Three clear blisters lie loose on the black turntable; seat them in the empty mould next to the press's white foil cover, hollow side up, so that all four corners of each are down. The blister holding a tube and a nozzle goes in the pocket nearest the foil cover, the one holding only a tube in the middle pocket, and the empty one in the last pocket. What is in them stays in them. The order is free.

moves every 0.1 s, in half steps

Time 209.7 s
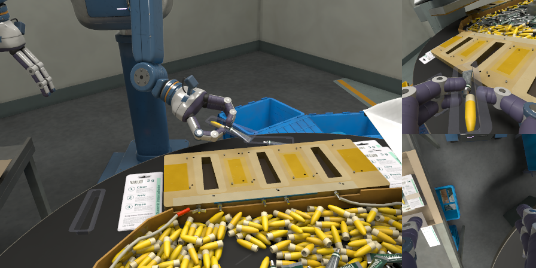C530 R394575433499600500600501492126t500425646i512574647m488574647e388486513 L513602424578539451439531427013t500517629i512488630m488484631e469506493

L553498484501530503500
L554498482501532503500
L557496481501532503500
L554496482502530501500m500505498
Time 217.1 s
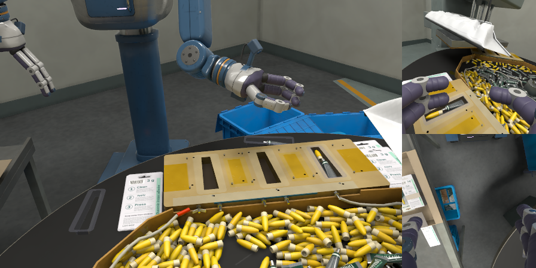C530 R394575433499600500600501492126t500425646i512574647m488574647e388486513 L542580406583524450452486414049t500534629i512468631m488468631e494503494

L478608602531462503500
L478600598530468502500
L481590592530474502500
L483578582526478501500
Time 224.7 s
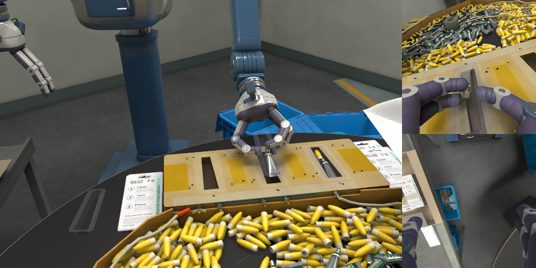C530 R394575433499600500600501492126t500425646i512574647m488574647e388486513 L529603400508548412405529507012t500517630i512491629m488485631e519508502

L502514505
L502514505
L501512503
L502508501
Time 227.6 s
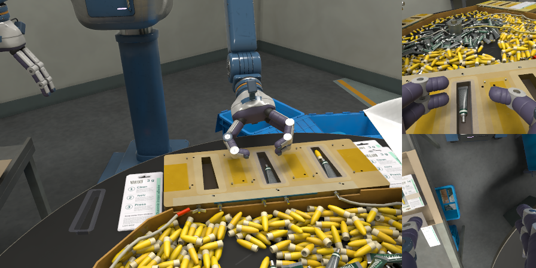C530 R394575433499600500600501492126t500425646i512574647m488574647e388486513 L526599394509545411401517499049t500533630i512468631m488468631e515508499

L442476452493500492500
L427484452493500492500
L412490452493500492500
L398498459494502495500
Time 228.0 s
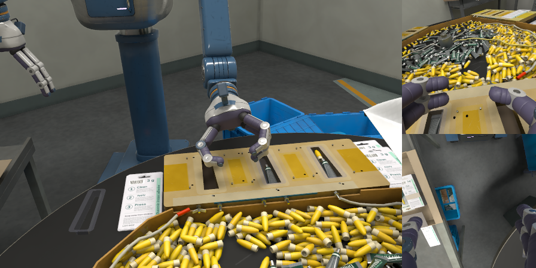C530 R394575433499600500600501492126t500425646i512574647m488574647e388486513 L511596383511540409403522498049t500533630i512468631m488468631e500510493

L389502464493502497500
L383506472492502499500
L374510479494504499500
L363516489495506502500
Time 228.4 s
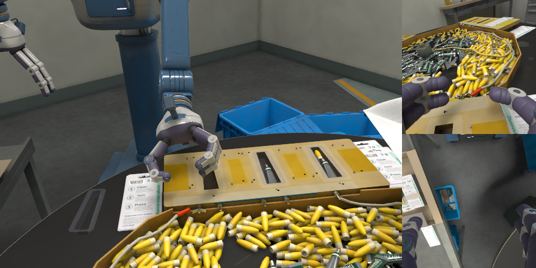C530 R394575433499600500600501492126t500425646i512574647m488574647e388486513 L486598375510535407403523499049t500533630i512468631m488468631e481517490

L360522499496504505500
L364530509499504506500
L369534518501506507500
L390532525501504507500
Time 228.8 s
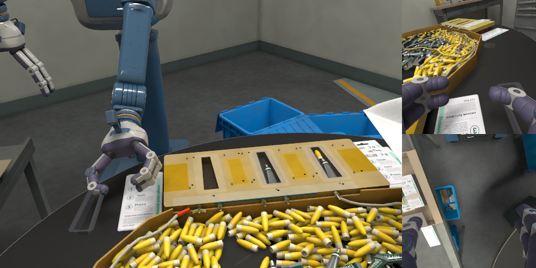C530 R394575433499600500600501492126t500425646i512574647m488574647e388486513 L457604375505535406402520502049t500533630i512468631m488468631e465525490

L415528528501504507500
L446518524
L468512518501502503500
L488504512
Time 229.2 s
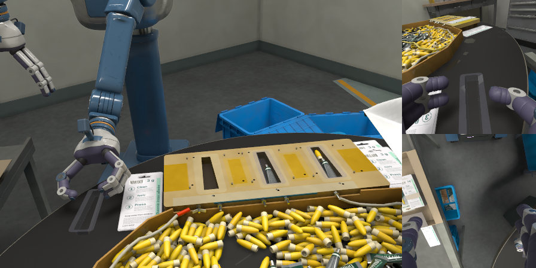C530 R394575433499600500600501492126t500425646i512574647m488574647e388486513 L442610378502536407401516504049t500533630i512468631m488468631e457530492

L500498511
hold
hold
L506498507
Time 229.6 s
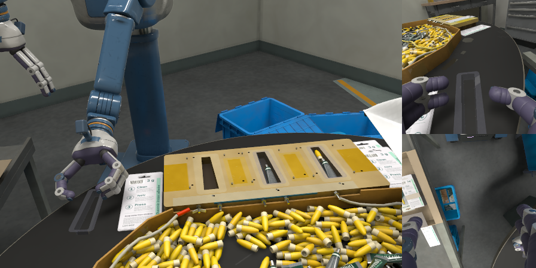C530 R394575433499600500600501492126t500425646i512574647m488574647e388486513 L442610378502536407401516504049t500533630i512468631m488468631e457530492

L506500505
L506508505
L507512508
L507518510
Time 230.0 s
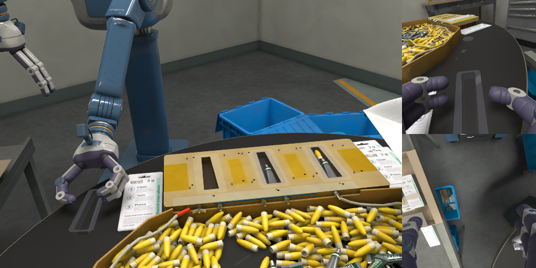C530 R394575433499600500600501492126t500425646i512574647m488574647e388486513 L442612378502536407401516504049t500533630i512468631m488468631e458533492

L506518511t500494500i500506500m500506500
L504514511t500488500i500512500m500512500
L504508511i500512500
L505502513500500496500t500491500i500512500m500509500
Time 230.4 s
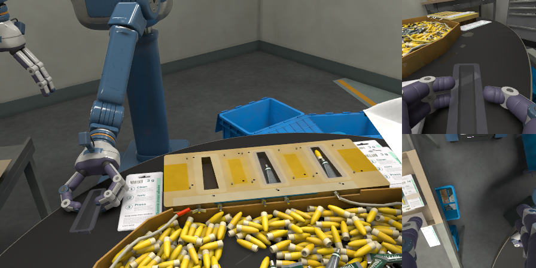C530 R394575433499600500600501492126t500425646i512574647m488574647e388486513 L442616377502536407401516504030t500524630i512477631m488476631e458538492

L505496513499502493500t500501499i500500499m500501499
L503494512501502494500t500501498i500499499m500501498
L505494513501502494500t500499497i500500498m500503497
L505494513501502494500i500501499
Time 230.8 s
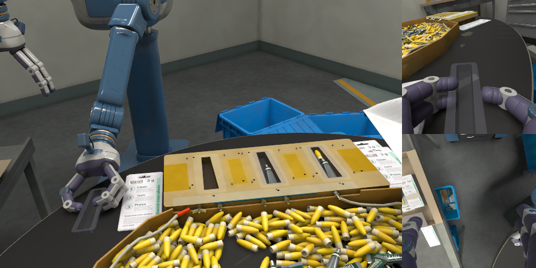C530 R394575433499600500600501492126t500425646i512574647m488574647e388486513 L442617377502536407402520506027t500523629i512480630m488479630e458539492

L505494513500502491500t500497500i500502500m500503500
L505494513500502491500t500498500
L505494513500502489500
L505496513500502489500t500497499i500502500m500504499
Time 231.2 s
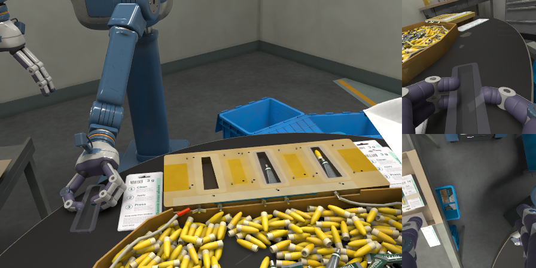C530 R394575433499600500600501492126t500425646i512574647m488574647e388486513 L442616377502536407404526508023t500522629i512482630m488481630e458539492

L505498513500502489500t500496499i500503499
L507498514501502492500t500496499i500503499m500503499
Lt500495499i500503499m500503499
hold
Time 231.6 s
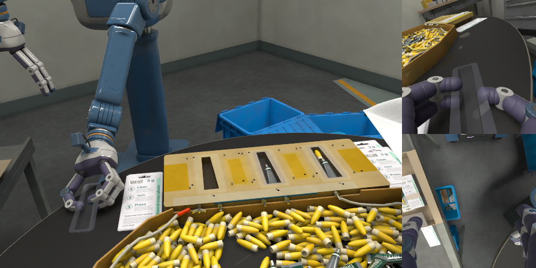C530 R394575433499600500600501492126t500425646i512574647m488574647e388486513 L442616377503536407405531509017t500519628i512485629m488484629e458538492

Li500502500m500503500
Lt500497499i500502500
L508498512t500496499i500502500
L508490512i500502500m500504499
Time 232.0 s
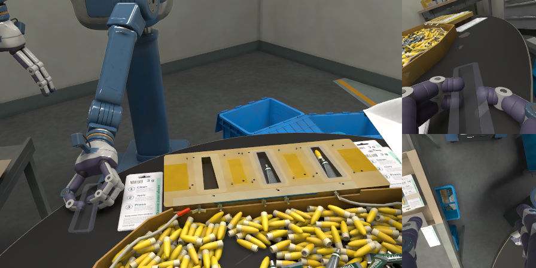C530 R394575433499600500600501492126t500425646i512574647m488574647e388486513 L442616377503536407405531509015t500518628i512487629m488485630e458538492

L508480512t500496499i500502500
L507462510m500505498
L504452511t500498500i500500501m500504499
L504444511t500499500i500499501
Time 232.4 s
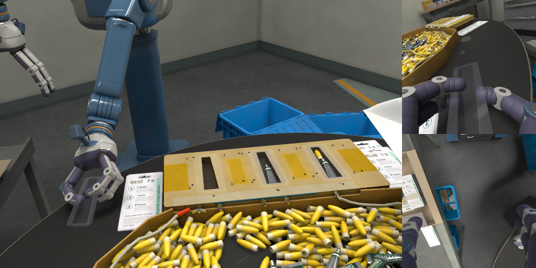C530 R394575433499600500600501492126t500425646i512574647m488574647e388486513 L442610377503536407406531509013t500517629i512488629m488484631e457532492

L504448511
L505458509
L503472508
L503484508
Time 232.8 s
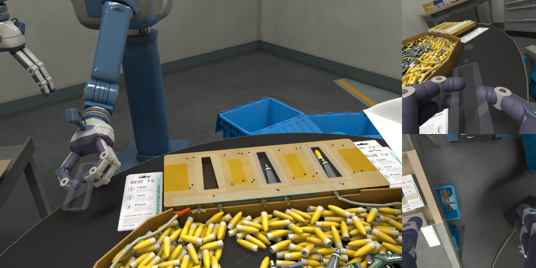C530 R394575433499600500600501492126t500425646i512574647m488574647e388486513 L442602377503536407406531509014t500517629i512488629m488485631e456524493

hold
hold
hold
L514496513
L527496519
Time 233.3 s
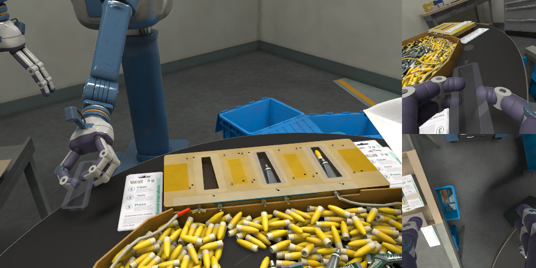C530 R394575433499600500600501492126t500425646i512574647m488574647e388486513 L443602378503536407406531509014t500517629i512488629m488485631e457523493

L550496525502498501500
L574498531504498502500
L594496535506496501500
L606498537506496501500
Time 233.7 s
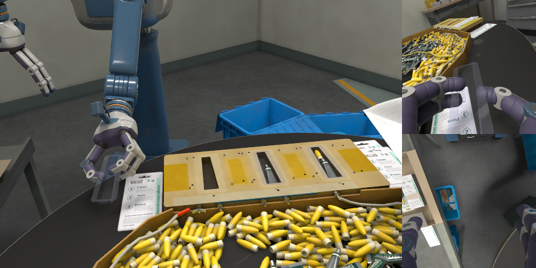C530 R394575433499600500600501492126t500425646i512574647m488574647e388486513 L456602382504538408405531509014t500517629i512488629m488485631e463516492

L612498539506496501500
L614498540508496501500t500498499m500504498
L614496540508494501500t500497499i500501500
L609498540506494501500t500498499
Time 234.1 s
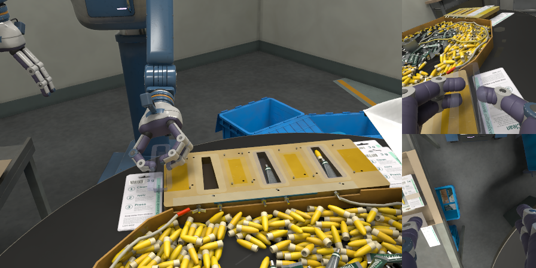C530 R394575433499600500600501492126t500425646i512574647m488574647e388486513 L480602390505543410405529508014t500517629i512488629m488485631e479508492

L599498538504496500500
L585498531504496500500
L561496521
L537498515503498499500
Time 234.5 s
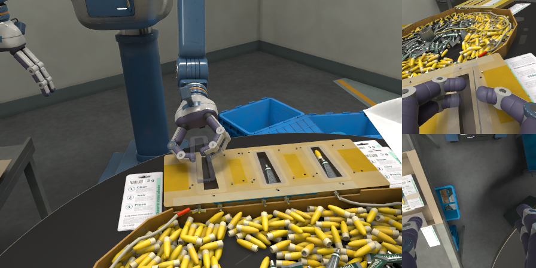C530 R394575433499600500600501492126t500425646i512574647m488574647e388486513 L497602395507546412404528507014t500517629i512489629m488485631e494505494

hold
hold
L500498504
hold
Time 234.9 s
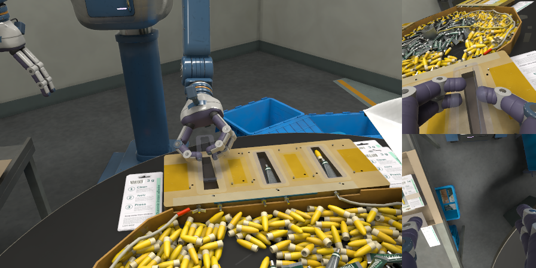C530 R394575433499600500600501492126t500425646i512574647m488574647e388486513 L499602396508547412404529507014t500517629i512489629m488485631e495504494

hold
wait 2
L501500503
L503506503
L503510503
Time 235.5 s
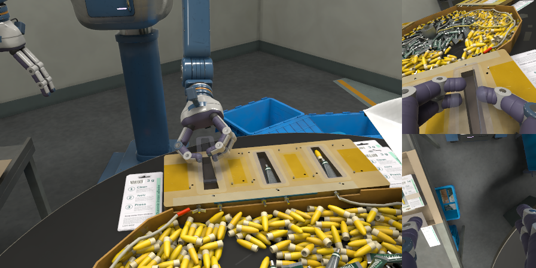C530 R394575433499600500600501492126t500425646i512574647m488574647e388486513 L499603396508547412404529507014t500517629i512489629m488485631e495505494

L503512503
L501514503
L502512501
L502508501
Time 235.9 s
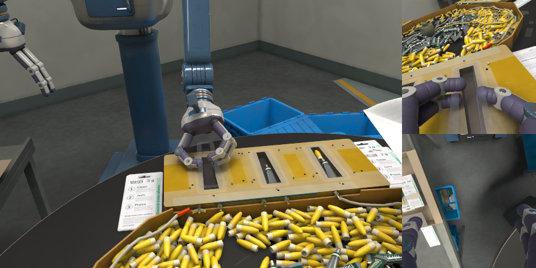C530 R394575433499600500600501492126t500425646i512574647m488574647e388486513 L499606396508547412404529507014t500517629i512489629m488485631e495508493

L503504499
L503500499t500499500
L502500501501498503500m500501499
R502498505 L502500501499496506500t500501500i500499500m500499500
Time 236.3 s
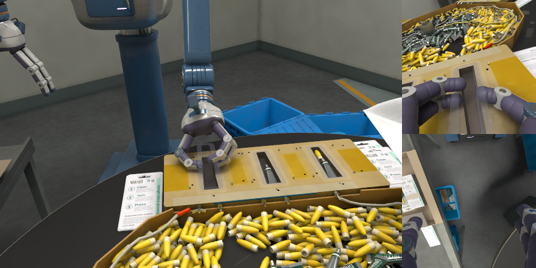C530 R394575433499600500600501492126t500425646i512574647m488574647e388486513 L499607395508547412404527506014t500517629i512489629m488484631e495509493

L501498503499496508500t500504500i500496500m500497500
L503496503500496511500t500501500i500499500m500499500
L503496503500494511500t500502500i500498500m500498500
L503496503498494510500t500505500i500493500m500495500
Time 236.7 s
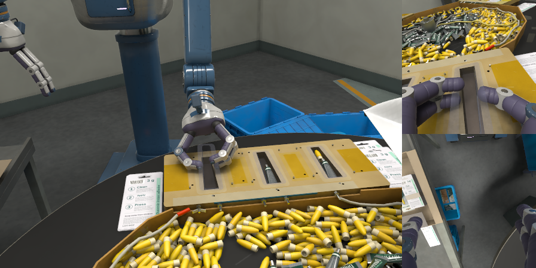C530 R394575433499600500600501492126t500425646i512574647m488574647e388486513 L499607395507547412402520502019t500520629i512486629m488482631e495509493

L500496504499496508500t500512502i500485501m500488500
L502494505499498506500t500504500i500493501m500496500
L503494503499498506500t500509500i500488501m500490500
L503494503499496506500t500506500
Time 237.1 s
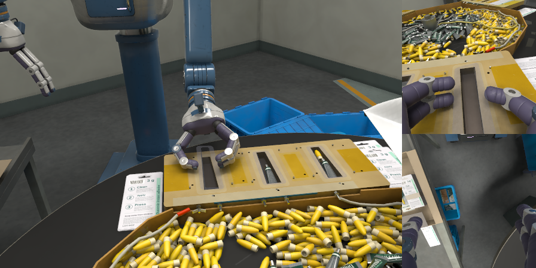C530 R394575433499600500600501492126t500425646i512574647m488574647e388486513 L500606395507547412401514500040t500530630i512473631m488472631e496508493

hold
hold
Lt500501500
hold
L500496504t500502503i500493508m500494508
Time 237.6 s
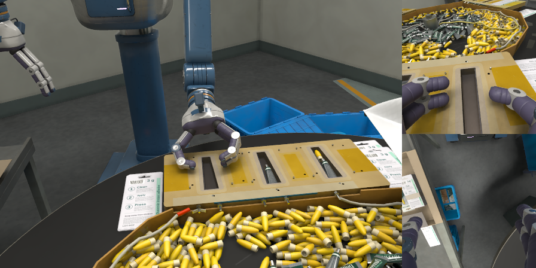C530 R394575433499600500600501492126t500425646i512574647m488574647e388486513 L500606395507547412401514499049t500534630i512468631m488467631e495508493

L500492504t500508511i500481516m500482515
L505486504t500520515i500484513
L519474511
L536460518499500497500i500495502m500495502
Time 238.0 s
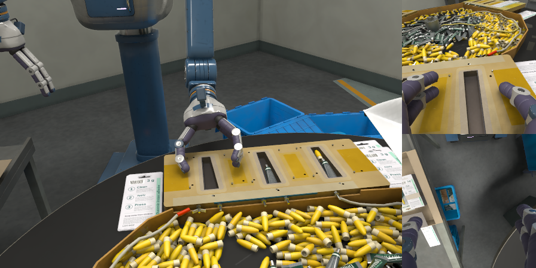C530 R394575432499600500600501492126t500425646i512574647m488574647e388486513 L502602396507547412401514499086t500553646i512450646m488450646e497506494

L559448531499498497500
L569444542501498498500
L567446550
L556456551500500500500
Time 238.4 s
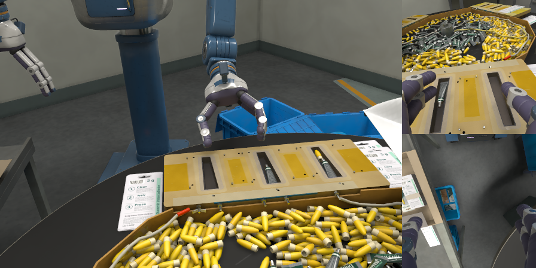C530 R394575433499600500600501492126t500425646i512574647m488574647e388486513 L514592404508547412401515499090t500554646i512447647m488447646e512497502

L540466542499500502500
L522478530499502502500
L510486517
hold
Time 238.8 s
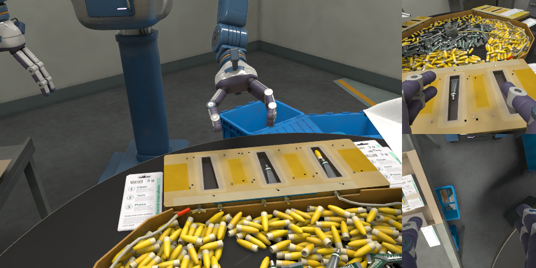C530 R394575433499600500600501492126t500425646i512574647m488574647e388486513 L518588408507547412401514500090t500554646i512447647m488447646e522494510

hold
hold
hold
hold
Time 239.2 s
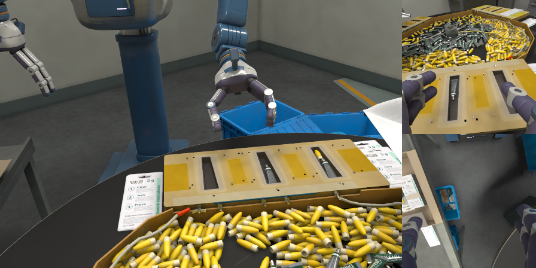C530 R394575433499600500600501492126t500425646i512574647m488574647e388486513 L518588408507547412401514500090t500554646i512447647m488447646e522494510

hold
hold
hold
hold
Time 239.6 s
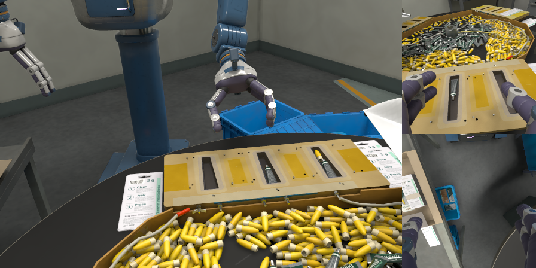C530 R394575433499600500600501492126t500425646i512574647m488574647e388486513 L518588408507547412401514500090t500554646i512447647m488447646e522494510

done
